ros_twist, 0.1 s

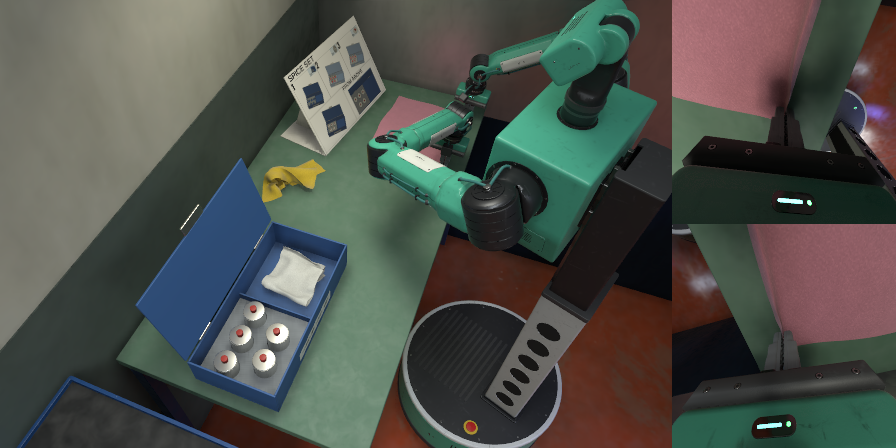R 506 -486 863, 4 1 -100, 96 26 4, 2. L 432 -234 863, 5 2 -100, -95 -31 -5, 2. Base. Camera -140 946 2135, 42 -46 -78, -75 -66 -1

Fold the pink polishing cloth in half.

right_twist: {linear: {x: 0.003, y: 0.000, z: 0.010}, angular: {x: 0.00, y: 0.00, z: 0.00}}
right_gripper: {position: 0.000}
left_twist: {linear: {x: 0.009, y: 0.001, z: 0.019}, angular: {x: 0.00, y: 0.00, z: 0.00}}
left_gripper: {position: 0.000}
cmd_vel: {linear: {x: 0.000, y: 0.000}, angular: {z: 0.00}}
